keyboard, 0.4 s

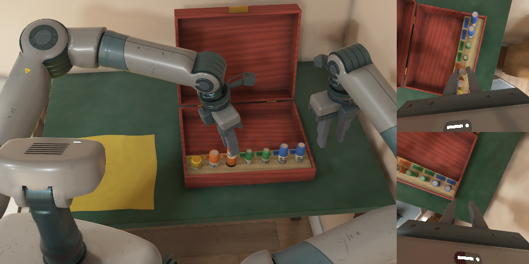R 318 916 924, 5 99 15, 94 -9 32, 38. L 79 944 927, 24 97 11, 42 0 -91, 24. Base. Camera 1044, 0 70 72, 100 0 0

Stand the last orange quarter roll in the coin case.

L> f10 x24
